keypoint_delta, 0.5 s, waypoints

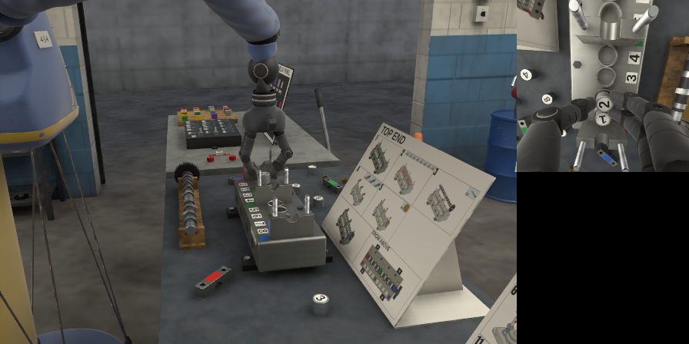R 12 383 1157, 1 100 0, -99 1 -17, 19, tips 0 -22 176, 15 20 178, -15 19 178. Base. Camera 513, -1 31 95, 100 2 0

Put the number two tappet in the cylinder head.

R500513500485499497515499503t500510497i500491497m500493498
